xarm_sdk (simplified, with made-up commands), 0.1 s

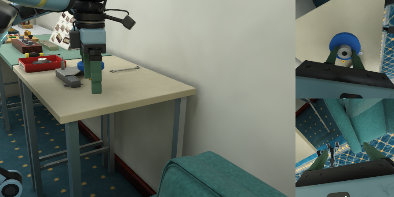R 394 -392 185, 0 0 -100, 0 -100 0, 110. L 449 27 142, 5 17 -98, -95 30 0, 41. Base. Camera 304 -1033 380, 31 88 -35, 95 -32 3
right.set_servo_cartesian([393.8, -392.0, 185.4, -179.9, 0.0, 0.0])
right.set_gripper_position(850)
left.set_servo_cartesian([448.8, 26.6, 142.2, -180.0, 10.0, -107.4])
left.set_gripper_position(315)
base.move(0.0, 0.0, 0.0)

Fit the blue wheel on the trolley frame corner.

right.set_servo_cartesian([393.5, -391.5, 185.7, -180.0, 0.0, 0.0])
left.set_servo_cartesian([432.1, 79.4, 151.2, -180.4, 10.2, -104.0])
left.set_gripper_position(238)
